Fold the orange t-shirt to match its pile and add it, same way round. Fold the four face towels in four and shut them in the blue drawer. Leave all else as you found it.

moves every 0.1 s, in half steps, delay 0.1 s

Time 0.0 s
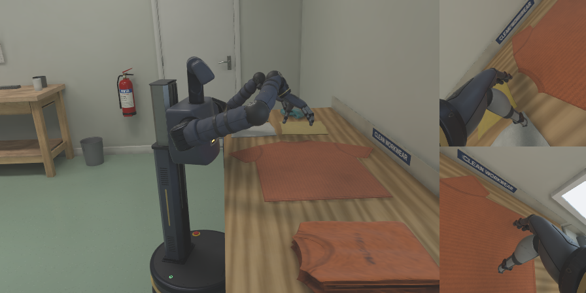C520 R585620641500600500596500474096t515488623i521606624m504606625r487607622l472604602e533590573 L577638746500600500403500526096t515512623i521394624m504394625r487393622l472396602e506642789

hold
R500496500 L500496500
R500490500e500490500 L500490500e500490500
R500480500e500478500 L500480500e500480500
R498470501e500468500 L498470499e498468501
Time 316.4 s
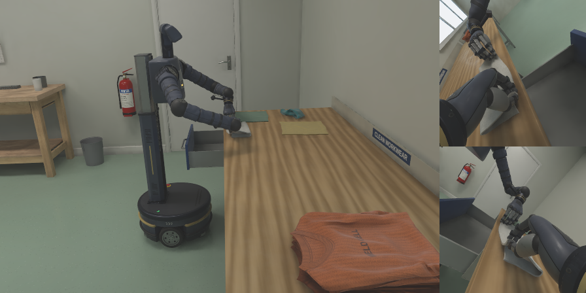C520 R510666765498580560498440580000t516542622i521557626m504557625r487551622l472553609e445613702 L505672816500600494500506600001t516458622i520441625m504442624r487444622l473443609e486630919

hold
R504496499498500501500 L501500504
R508492500496500499500 L504494507498500501500
R516486499492500500500 L512484513494498502500m501504499
R523478499488500502500 L517474516492498500500r500501499
R527474500487500500500 L520466517492498500500
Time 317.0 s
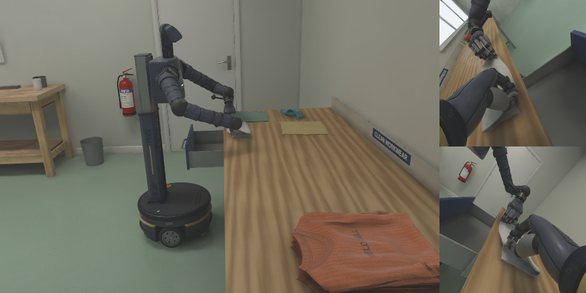C520 R512665765498582558498442582000t516542622i521557626m504557625r487551622l472553609e446612702 L506671817500600492499508600002t516458622i520441625m504441625r487444622l473443609e485629921

R529474500487500500500 L523466514492498500500t500491497i500508498l500501500
R531474499487500500500 L526466509490498501500
R533476498489500499500 L530468508489498499500r500501500
R533476498489500499500 L533468507489498499500t500490496i500508497m500505498l500501500
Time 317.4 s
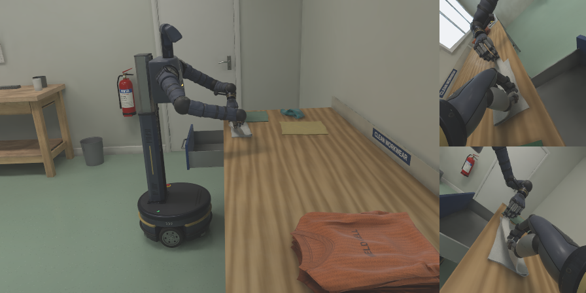C520 R519659765498587549498451587000t516542622i521557626m504557625r487551622l472553609e450610703 L511663820500599485498515599002t516458622i521441625m504441625r487445621l473443609e485627924

R532476501489500499500 L535470504489500499500
R534476500489500499500 L535472504489500499500
R534478500489500499500 L537474504490498501500
R534480500490500501500 L539474503490498501500
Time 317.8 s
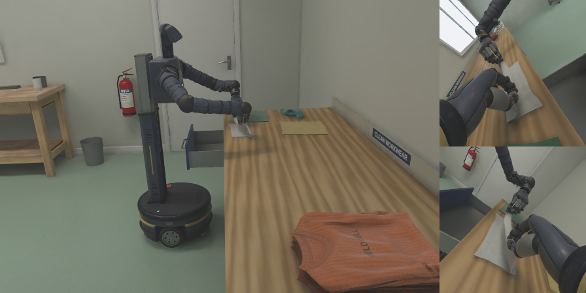C520 R526654764498591542497458591000t516542622i521557626m504557625r487551622l472553609e456609706 L519657820501597477498523597002t517457622i521441625m504441625r487446621l473444609e485625925

R534482500492500500500 L539476503489500499500m500506498
R535484500 L539480503491500498500
R535484500 L539482503
R537486499 L540482502
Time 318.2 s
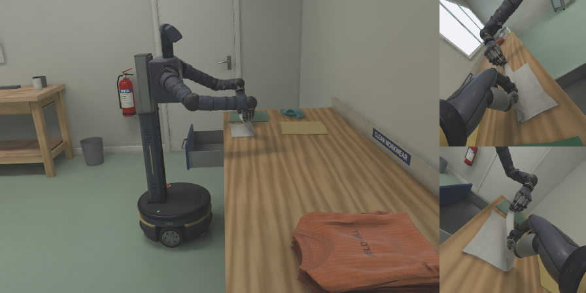C520 R533650764498593537497463593000t516542622i521557626m504557625r487551622l472553609e463608709 L527651821501595470497530595001t517457622i521441625m504440626r487446621l473444609e486625924

R537488499e531490520 L540482501
R538488501 L542484502
R538488501 L542486502
R535490500 L540488502
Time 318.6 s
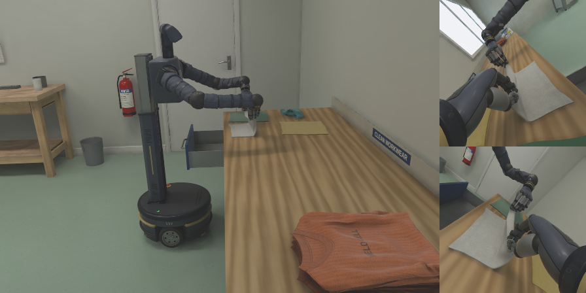C520 R542648764498593537497463593000t516542622i521557626m504557625r487551622l472553609e470607714 L536648821501595469497531595001t516457622i521441625m504441626r487446621l473444609e490623920

R531492499 L536488502
R521494500 L525494501
R515496500 L515496502i499509497
R506498500 L507498502
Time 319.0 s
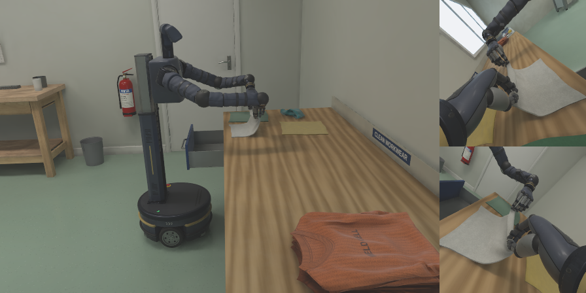C520 R548646765498593537497463593000t516542622i521557626m504557625r487551622l472553609e476606719 L544646821501595469497531595001t516457622i521441625m504441626r487446621l473444609e493621916

L502498501
Lr500501500
hold
hold
R494500500 L494502500
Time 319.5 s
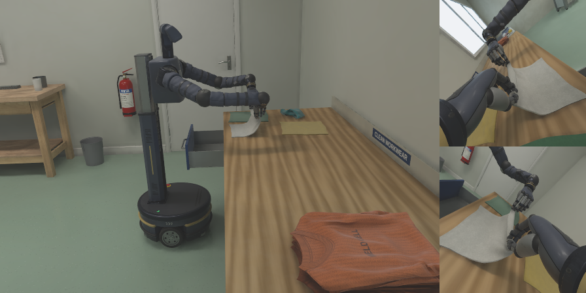C520 R549646765498593537497463593000t516542622i521557626m504557625r487551622l472553609e477606720 L545645821501595469497531595001t516457622i520441625m504441626r487447621l473444609e493620915

R487502500 L487502500
R477504501 L477506501e494500516
R469506501 L469508501
R463508501 L465510500
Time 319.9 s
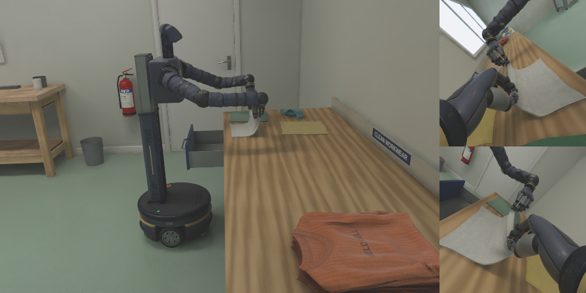C520 R547646765498593537497463593000t516542622i521557626m504557625r487551622l472553609e475606718 L542646821501595469497531595001t516457622i520441625m504441626r487447621l473444609e492621917

R460512499 L462512499
R462514499 L465516500502500501500
R463518501e468498476 L465518500t501490496
R465522500 L467522502504500501500
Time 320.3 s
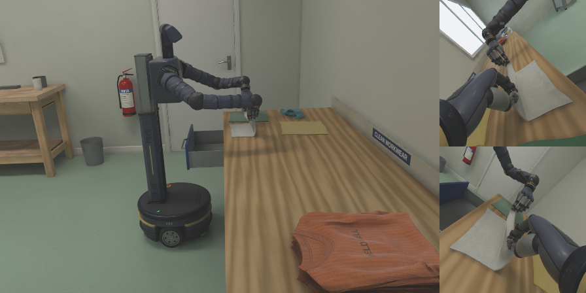C520 R538649765498593537497463593000t516542622i521557626m504557625r487551622l472553609e467608712 L534649821501595470497530595001t516457622i520441625m504441626r487447621l473444609e489623921

R466524500 L467526502504500501500
R466526500 L468528499504500501500
R466528500 L470528499506500500500
R468530499 L471528500506500500500
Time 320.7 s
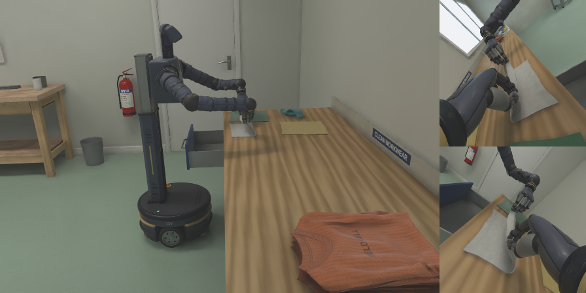C520 R531654765498593537497463593000t516542622i521557626m504557625r487551622l472553609e461608708 L527654821500596473497527596001t516457622i520441625m504441626r487447621l473444609e487625923

R469530501 L471530500504500501500
R469528501 L471528500504500499500
R469528501 L469528501506500500500
R468528499 L469528501506500500500
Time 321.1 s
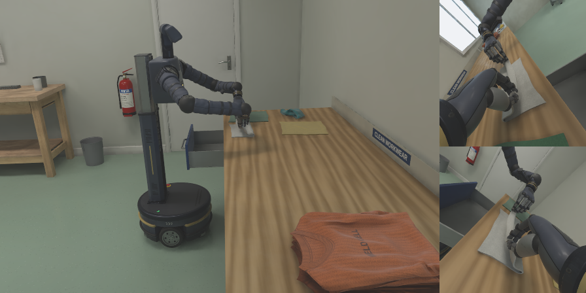C520 R524661765498593537497463593000t516542622i521557626m504557625r487551622l472553609e455610705 L521661821501597477497523597001t516458622i520441625m504441626r487447621l473444609e485627925

R468528499 L472528498506500500500
R473526500 L475528499506500500500
R477522499 L477524499
R481516499 L484516501502500499500
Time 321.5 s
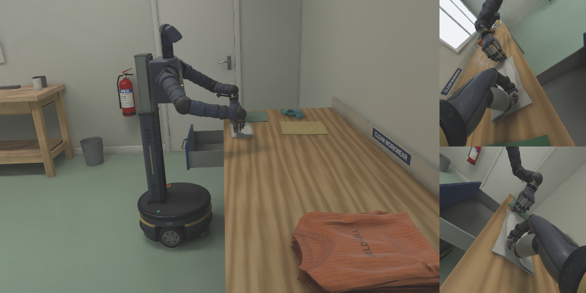C520 R517667765498593537497463593000t516542622i521557626m504557625r487551622l472553609e450611703 L515667821500598481497519598001t516458622i520441625m504441626r487447621l473444609e483629925

R487510500 L490510501502500499500
R496506499 L494506500
hold
R500500500
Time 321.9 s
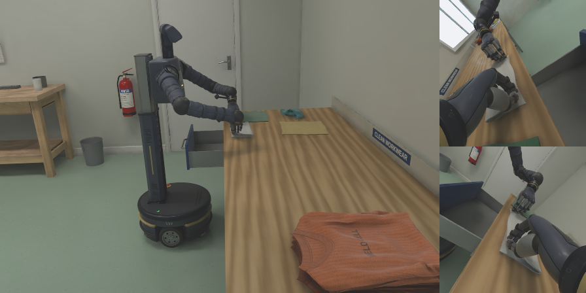C520 R515669765498593537497463593000t516542622i521557626m504557625r487551622l472553609e448611703 L512670821501598483497517598001t516458622i520441625m504441626r487447621l473444609e482630925

hold
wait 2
R501498496t501509497i500491497 L501498504t500491497i500508498r500499500
R500496494t500502499i500496498m500500499r500504500l500505500 L500496506t500499500i500503499m500502499r500495501l499496500
R500496494t499492501i500504499m500505500r501508499l500509500 L498496509t499509502i500497500m500497500r500491500l500494500
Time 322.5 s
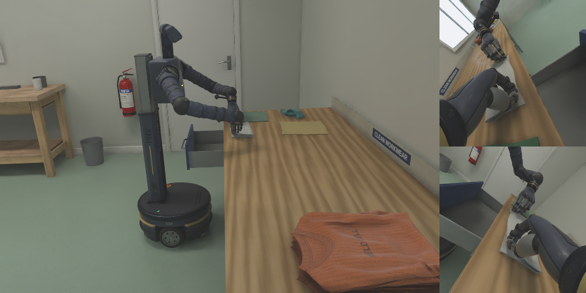C520 R515669764498593537497463593000t516542623i521557626m504557625r487551622l472553609e448611703 L512670821501598482497518598002t516458622i521441625m504441626r487447621l473444609e482630926

R500496492t499491502i500504500m500504501l500507500 L498496509t499510502i500497500l499492500
R500496492t499485502i500509500m500509501r500512500l500509500 L500498508t499515501i500492500m500493499r500491500l499490500
R500496494t500492501i500505500m500504500r500507501 L500496506t499506501i500497500m500497500r500497500l500495500
R501496496t500491500i500508500m500507500r500510501l500509500 L500496506t500508500i500493500m500493500r500493500l501492500
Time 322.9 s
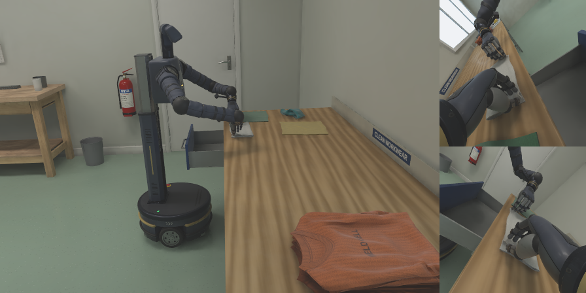C520 R515669763498593537497463593014t515533624i521562626m504562625r488560621l472562609e448610702 L512669823501598483497517598015t515468624i521438625m504437626r487438621l472436609e481630927

R500496494t500498500i500502500m500502500r500503500l500505500 L500496508t500503500i500497500m500497500r500496500l501497500
R500494485t500496500i500505500m500505500r500505500l500506500 L500496513t500505500i500495500m500495500r500494500l500495500e499490511
R501492475 L498494520t500502500i500498500m500498500r500497500
R501484475498500501500t500495500i500505500m500506500r500506500l500506500 L497490532t500504500i500496500m500496500r500496500l500496500
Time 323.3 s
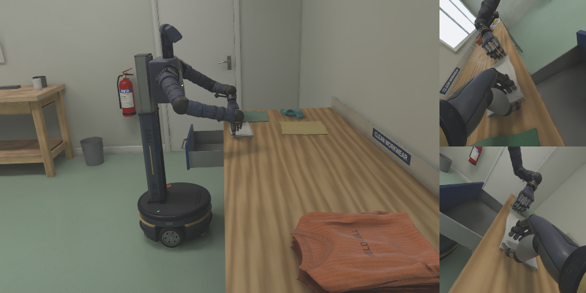C520 R515668761498593537497463593027t515526624i521568625m504568625r488568622l472570609e448610702 L512668825501598483497517598028t515475624i521432625m504431625r487431622l473429610e481629929

R503476482496502499500m500504500 L501486546
R511462509489502499500e507478496 L504480555500498500500
R519456536485502500500e519478501 L506476555498496501500
R516468531489502499500 L506484534
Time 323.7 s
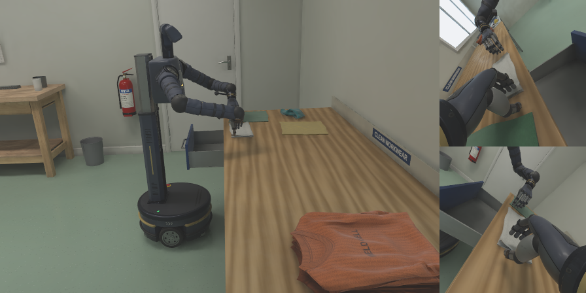C520 R516663758499594533498467594037t515521624i521573625m504573625r488574622l472576609e447607701 L512665834501598483496517598035t515478624i521428625m504428625r487427622l473426610e477625936

L503496511
R501500498500500500500
R499500498
hold
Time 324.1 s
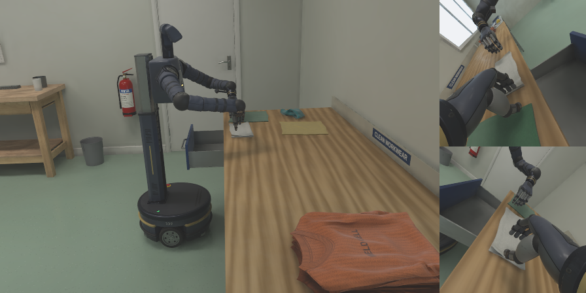C520 R518659761499596529499471596037t515521624i521573625m504573625r488574622l472576609e449605701 L513663838501598482495518598036t515478624i521428625m504428625r487427622l473426610e475624940

hold
hold
R500500500 L500500500
hold
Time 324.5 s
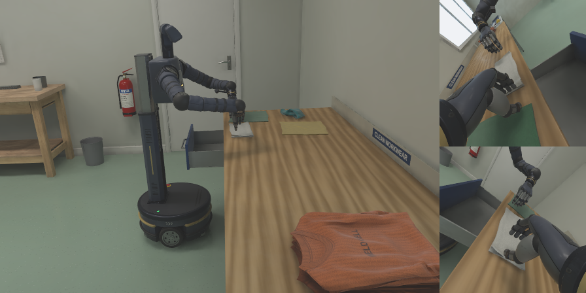C520 R518658762499596529498471596037t515521624i521573625m504573625r488574622l472576609e449605701 L513663838501598482495518598036t515478624i521428625m504428625r487427622l473426610e475624940

hold
R506492527494500500500 L508486527500498500500
R514486552490502501500 L515472550498496501500
R513486565487502500500 L520466559
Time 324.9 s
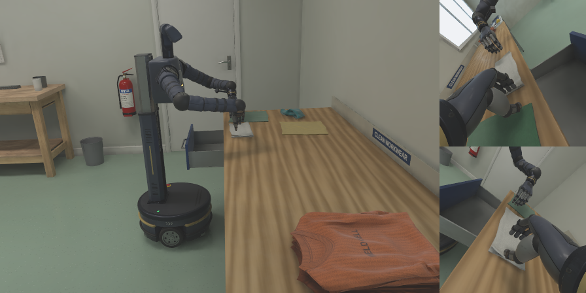C520 R518658763499596527499473596037t515521624i521573625m504573625r488574622l472576609e450605702 L513662840501598482494518598036t515478624i521428625m504428625r487427622l473426610e475623941

R513488569487500500500 L522468558496498499500t500504500i500497500m500497500r500497500l500496500
R513492569487500500500 L521468556496496499500i500496500m500496500r500496500
R513492569489502499500e545498524 L519470555496496501500
R509494572489502499500e545496526 L519470557494496500500
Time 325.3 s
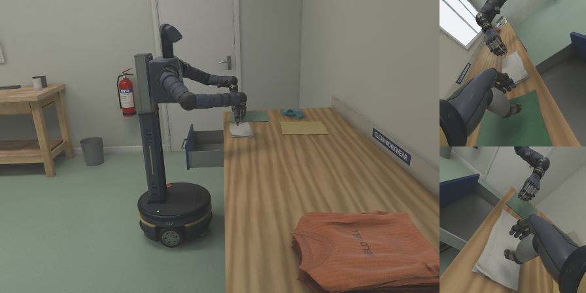C520 R521656778499598518499482598037t515521624i521573625m504573625r488574622l472576609e458606706 L518655853502598479492521597041t515481624i521425625m504425625r487425622l473423610e469618949

R507494573489500499500e547500530 L519470557494496500500
R507496573490500501500e548502534 L517470557494496500500
R506500569490502501500e549500537 L519470555494496500500
R504504568489500499500e544500537 L518472551494496500500
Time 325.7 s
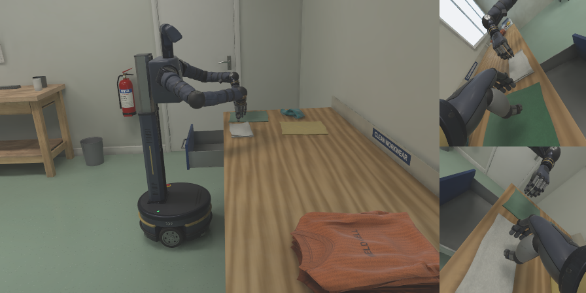C520 R523655794499600510500490600037t515521624i521573625m504573625r488574622l472576609e468606712 L522648865503597475489526596043t515482624i521424625m504424625r487423622l473422610e464613955

R502510568489500499500e546500541 L516474545494498500500
R502514568489500499500 L512482534496498499500
R503518566489500499500 L508488520
R501520560489500499500 L503494510
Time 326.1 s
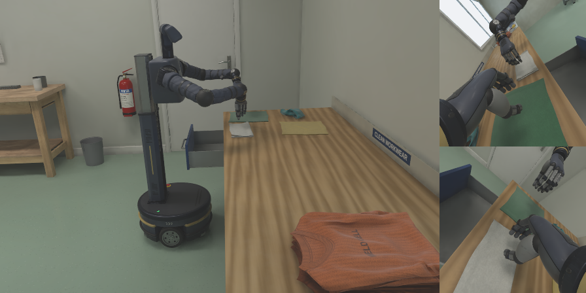C520 R524657808499600501500499600037t515521624i521573625m504573625r488574622l472576609e479606722 L525643875504595470487530594043t515482624i521424625m504424625r487423622l473422610e460611958

R502520554491500498500
R501514539494500500500 L500500500498500501500
R499508525
R499504511
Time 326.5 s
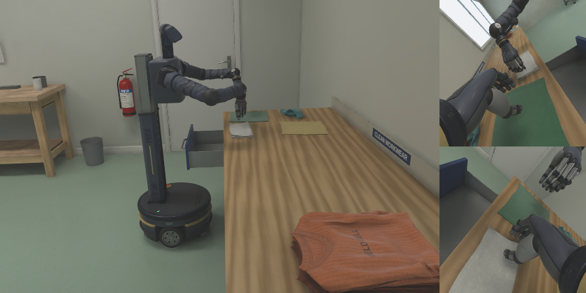C520 R524661820499600494500506600037t515521624i521573625m504573625r488574622l472576609e486607731 L526642876504595470487530594043t515482624i521424625m504424625r487423622l473422610e459610958

hold
hold
hold
hold
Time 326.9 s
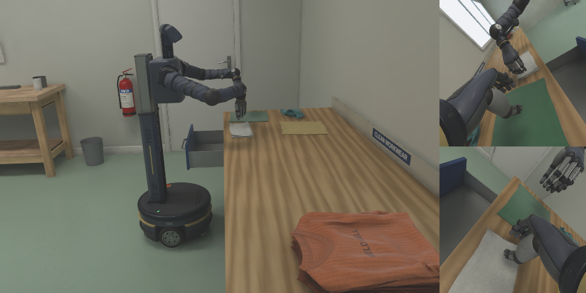C520 R524661821499600494500506600037t515521624i521573625m504573625r488574622l472576609e486608732 L526642876504595469487531594043t515482624i521424625m504424625r487423622l473422610e459611958

hold
R499500498 L499500498
hold
R499502498
hold
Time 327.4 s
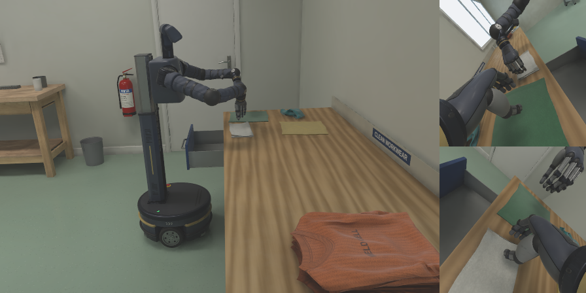C520 R524661821499600494500506600037t515521624i521573625m504573625r488574622l472576609e486608732 L526642876504595469487531594043t515482624i521424625m504424625r487423622l473422610e459611958

hold
hold
R500506500
R500516500
R501532502
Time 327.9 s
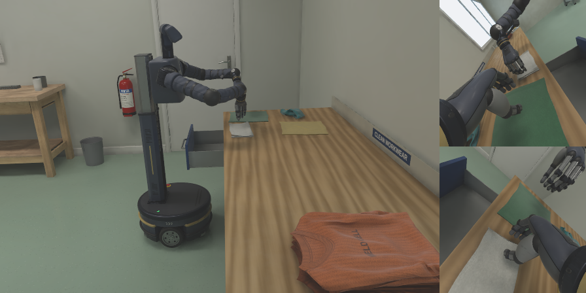C520 R524663821499600494500506600037t515521624i521573625m504573625r488574622l472576609e486608732 L526642876504595469487531594043t515482624i521424625m504424625r487423622l473422610e459611958

R501542504
R499538502
R499524502
R498516501
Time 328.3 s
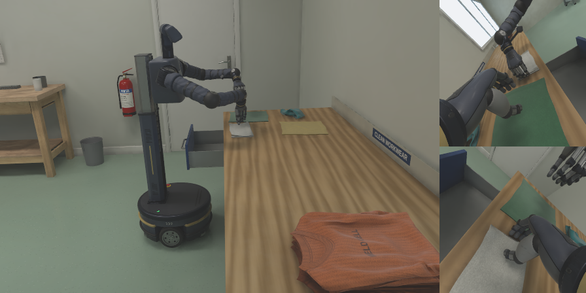C520 R524670821499600494500506600037t515521624i521573625m504573625r488574622l472576609e486612734 L526642876504595469487531594043t515482624i521424625m504424625r487423622l473422610e459611958

R500510500
R500508500
R500508500t500502500r500497500l500497500e502496501
R499506498t500506499i500497500m500499500r500494500l500494500
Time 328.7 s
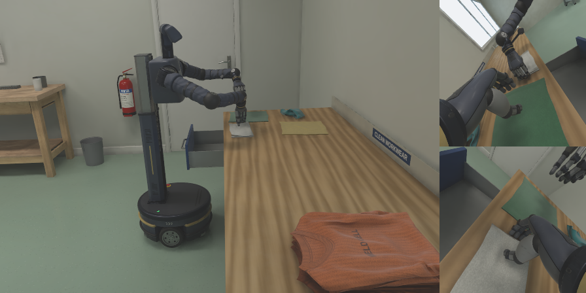C520 R524672821499600494500506600038t515520624i521573625m504573625r488574622l472576609e485613734 L526642876504595469487531594043t515482624i521424625m504424625r487423622l473422610e459611958

R499506496t501511498i500495499m500498499
R500506494500500500500t501517496i499492498m500496499
Rt502517496i499493498m500496499
R499504496t501514497i500495499r500499500l500499500
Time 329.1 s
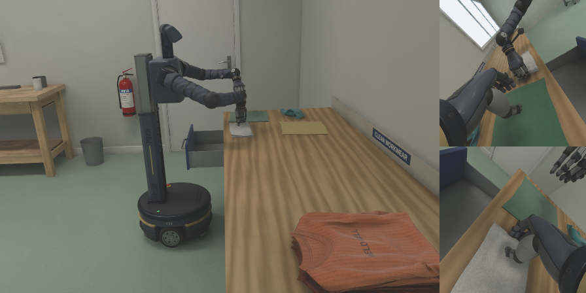C520 R524672820500600494500506600023t515530622i521567624m504571624r488568622l472570609e486612734 L526642876504595469487531594043t515482624i521424625m504424625r487423622l473422610e459611958

R499504496i500496500m500497500r500498500l500498500
R498504494t501506499m500497500r500497500l500497500
Rt501506499i500496500m500497500r500496500l500496500
R498504494t501506499i500495499m500497500r500496500
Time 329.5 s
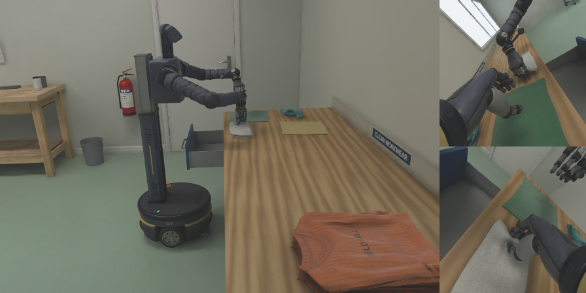C520 R524673820500600494500506600012t516539621i521564624m504567624r488566622l472568609e485612733 L526642876504595469487531594043t515482624i521424625m504424625r487423622l473422610e459611958

R498504494t501506499i500494499m500497500l501497500
R500504494t501506498i500493498m500497499r500497500l501497500
R500504494t501506498m500497499
R500504492i500493498m500497499r500497500l500498500
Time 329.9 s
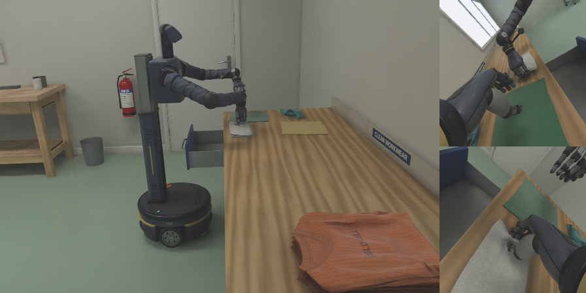C520 R524672819500600494500506600009t516540621i521563625m504565624r488563622l473564609e485612732 L526642876504595469487531594043t515482624i521424625m504424625r487423622l473422610e459611958

R498504492t500506498
R498504492 L501500498
R500504492
Rm500497500
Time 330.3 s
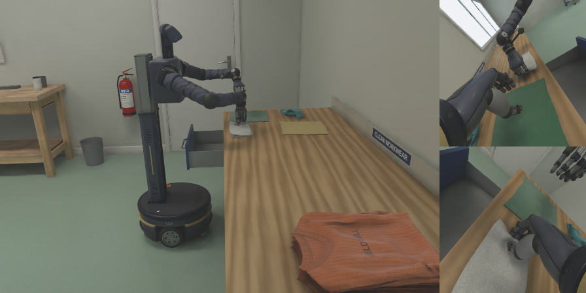C520 R524672818500600494500506600008t516541621i521563624m504564624r488561622l473563609e484612731 L526642876504595469487531594043t515482624i521424625m504424625r487423622l473422610e459611958

R500504494
Ri499493498l500499500
Rt501507498i499492498 L500498500
R499504498
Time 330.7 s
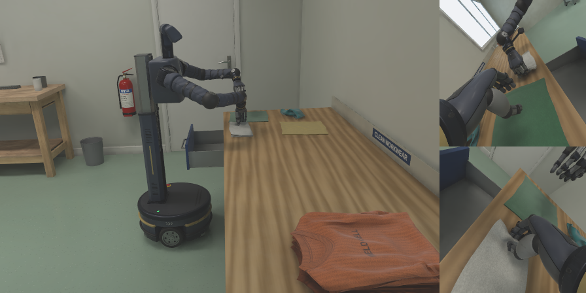C520 R524672817500600494500506600008t516540621i521563624m504563625r488561622l473562609e484612731 L526642876504595469487531594043t515482624i521424625m504424625r487423622l473422610e460611958

Rr500499500 L500500500
Ri500492498m500497499r500498500l500499500
Rt501508498
hold
Rt501508497m500497499
Rt501509497i500491498m500496499r500498499l500499500
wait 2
Ri500491497l500499500
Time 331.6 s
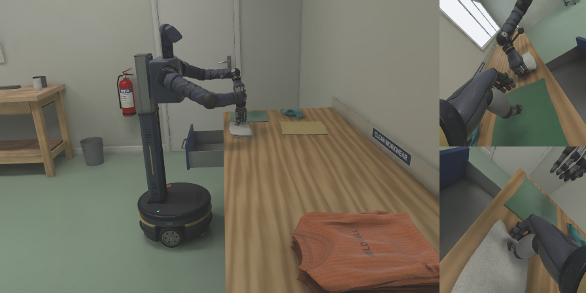C520 R524672817500600494500506600007t516541622i521562625m504562625r488558621l473560609e484612731 L526642876504595469487531594043t515482624i521424625m504424625r487423622l473422610e459611958

Rm500496499
R500502494502500501500
R500496487504500501500
R501486481506500500500i499491497r500499500
R501478477511500501500
R500470473515500500500t501509497r500499500
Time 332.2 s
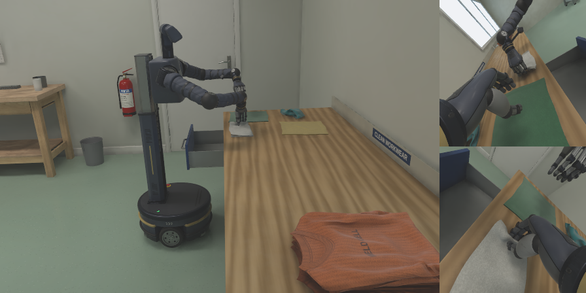C520 R524671815499600497500503600005t516541622i521561625m504562625r488558621l473559609e482612729 L526642876504595469487531594043t515482624i521424625m504424625r487423622l473422610e459611958

R500466471515500500500
R501464470519500501500
R501464470521500502500m501496499r500499500l500499500
R501466470523500501500i500491498
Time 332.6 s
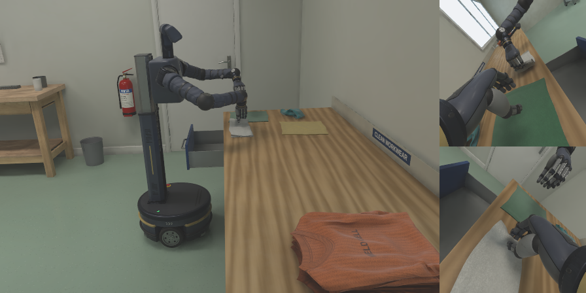C520 R525664810499600509500491600005t516542622i520561625m504561625r488557621l473559609e477611722 L526642876504595469487531594043t515482624i521424625m504424625r487423622l473422610e459611958

R500466473523500501500t501509497
R501468470523500501500m500496498
R501470468523500501500t501510496i500490497m500495498r500499500l500499500
R500470466523500501500
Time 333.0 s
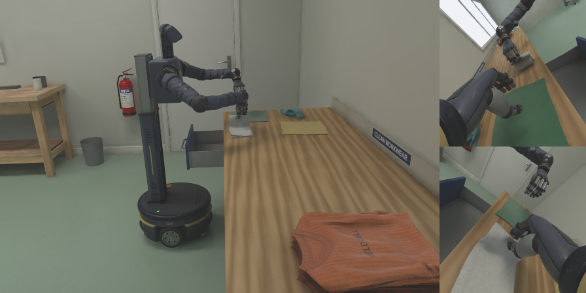C520 R525656804499596526500474596004t516542622i521561626m504561626r488557621l473558609e470613716 L526642876504595469487531594043t515482624i521424625m504424625r487423622l473422610e459611958

R500470466523500501500r500499500e473500481
R502474466523500501500
R502482464523500501500
R500492465521500502500
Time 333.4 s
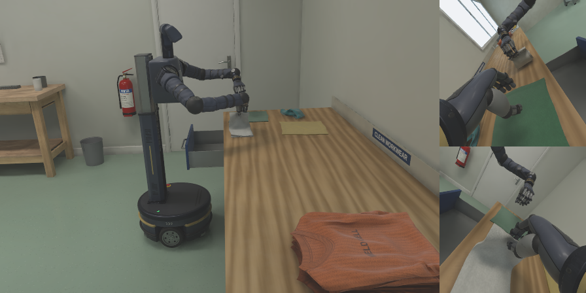C520 R525649797498590543501457590004t516542622i521561626m504561626r488556622l473557609e464613712 L526642876504595469487531594043t515482624i521424625m504424625r487423622l473422610e459610958

R501502462520500502500
R501512462519500501500
R501520460519500501500
R501526460517500501500
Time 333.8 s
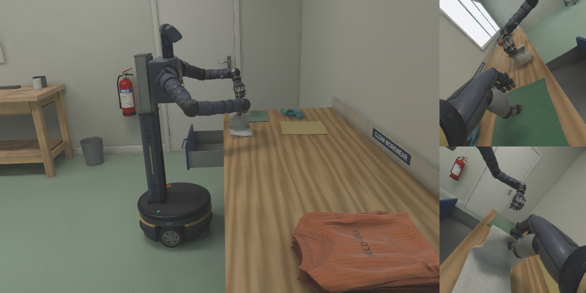C520 R525649790497583556501444583004t516543622i521561626m504561626r488556622l473557609e459617710 L526642876504595469487531594043t515482624i521424625m504424625r487423622l473422610e459611958

R501530460517500501500
R501528462513500500500
R502526464508500500500
R500526466506500500500
